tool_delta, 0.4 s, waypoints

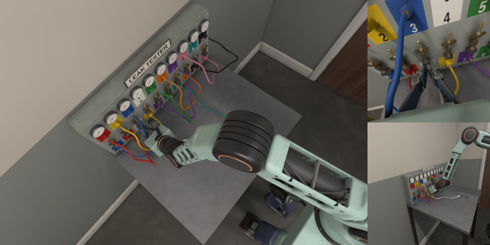R -257 870 325, -63 53 56, 66 0 75, 13. Base. Camera 938, -9 93 36, 100 10 0

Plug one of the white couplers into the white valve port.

R519502514500505500487 B500500500
